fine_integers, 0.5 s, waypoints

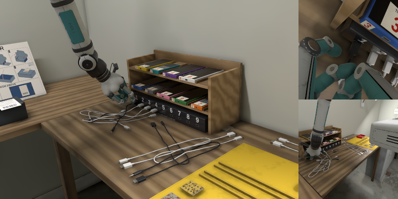R 640 291 36, 58 2 -81, -17 -97 -15, 31, tips 0 -30 143, -21 7 90, 15 24 147, 12 2 116, 10 -9 114. Base. Camera 159 -779 459, 45 82 -34, 86 -50 -7
63980,29137,3576,-28902,3167,-9205,3097,0,-3026,14269,-2097,747,8988,1513,2395,14738,1171,190,11600,1050,-866,11435,0,0,0

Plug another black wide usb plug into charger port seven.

63425,29141,4314,-29440,2679,-8463,3005,0,-2639,13900,-2008,677,9332,1530,2170,14684,903,-1285,10025,1644,507,9894,-5,-6,0
